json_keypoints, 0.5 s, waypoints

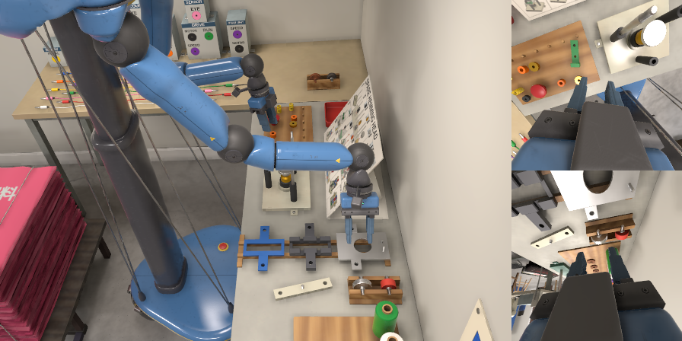R 592 -300 147, 0 -47 -88, 100 1 0, 44. L 336 175 168, 18 -11 -98, -48 -88 1, 36. Base. Camera 453 -1087 1175, -10 71 -69, 99 6 -9
{"right": {"points": [591.3, -243.6, 253.2, 559.9, -300.1, 147.2, 623.6, -299.7, 147.2]}, "left": {"points": [313.7, 187.7, 285.0, 322.4, 150.3, 167.9, 349.0, 199.2, 167.5]}, "base": [0.0, 0.0, 0.000]}

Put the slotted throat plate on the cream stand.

{"right": {"points": [591.6, -243.5, 253.0, 559.9, -300.0, 147.0, 624.1, -299.6, 147.0]}, "left": {"points": [350.5, 250.0, 313.2, 337.4, 224.7, 193.3, 363.2, 274.1, 193.0]}, "base": [0.2, 0.0, 0.000]}
